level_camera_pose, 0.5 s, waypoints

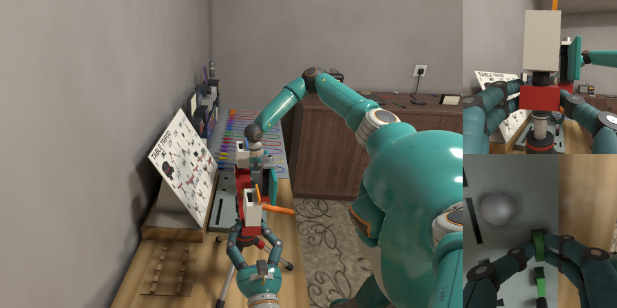R 119 697 1034, 14 99 -2, 99 -14 -8, 7, tips 0 -13 145, 12 11 146, -12 11 147. L 50 471 530, -11 -34 94, 99 0 11, 35, tips 0 27 145, 12 -26 146, -12 -25 146. Base. Camera 747, 1 47 88, 100 -1 0
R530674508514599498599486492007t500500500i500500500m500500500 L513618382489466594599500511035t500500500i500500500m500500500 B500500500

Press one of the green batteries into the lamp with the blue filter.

R529664508514599498599486492000t500535478i500475486m500472485 L512618383489467594599500512021t500465484i500527490m500529487
